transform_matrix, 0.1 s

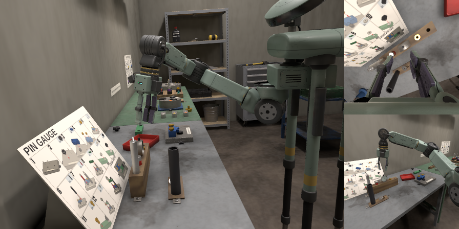R 696 255 218, 19 10 -98, -41 -90 -17, 42. Base. Camera 448 1100 446, 17 -95 -25, -99 -16 -7
matrix: 0.894 -0.405 0.193 0.696 -0.429 -0.897 0.103 0.255 0.132 -0.175 -0.976 0.218; gripper: 0.042
base: 0.000 0.000 0.000

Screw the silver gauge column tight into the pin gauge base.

matrix: 0.987 -0.154 0.040 0.697 -0.155 -0.988 0.027 0.313 0.036 -0.033 -0.999 0.233
